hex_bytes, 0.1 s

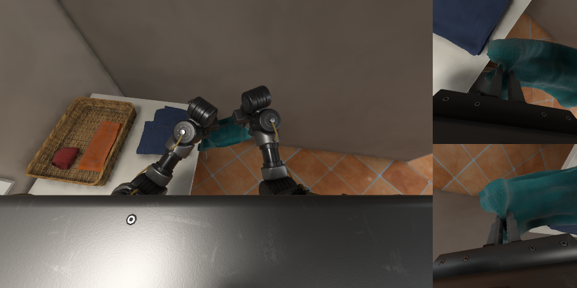R 117 616 409, -5 98 19, -96 0 -28, 9. L -54 617 360, -5 98 19, 96 0 27, 12. Base. Head 0 63. Camera 817, 0 89 45, 100 0 0

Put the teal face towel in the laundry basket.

800800800800800800F04800800800800800800ECC946800803800800
